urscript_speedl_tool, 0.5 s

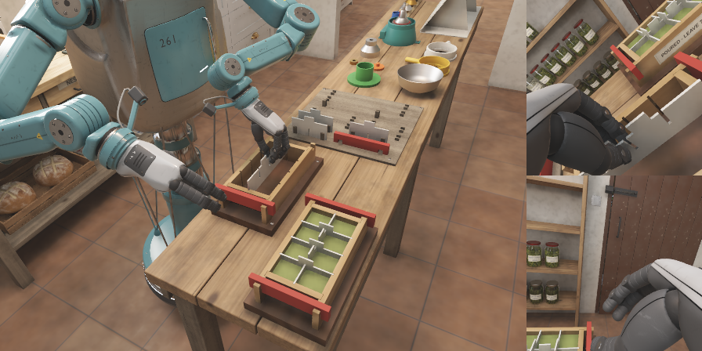R -110 420 471, 61 78 17, 54 -24 -81, 30, tips 15 24 124, 24 70 125, 6 69 125. L -16 586 788, 3 100 -3, -89 5 46, 0, tips 15 -40 124, 24 -54 125, 6 -54 125. Base. Camera 1479, -4 63 77, 100 6 0

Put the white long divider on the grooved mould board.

speedl(in_tool([0.000, 0.000, 0.000, 0.00, 0.00, 0.00]), a=5) # right
rq_move(175) # right
set_thumb([0.000, 0.000, 0.000]) # right
set_index([0.000, 0.000, 0.000]) # right
set_middle([0.000, 0.000, 0.000]) # right
speedl(in_tool([0.000, 0.002, 0.047, 0.00, 0.00, 0.00]), a=5) # left
rq_move(255) # left
set_thumb([0.000, 0.000, 0.000]) # left
set_index([0.000, 0.000, 0.000]) # left
set_middle([0.000, 0.000, 0.000]) # left
set_base([0.000, 0.000, 0.000])
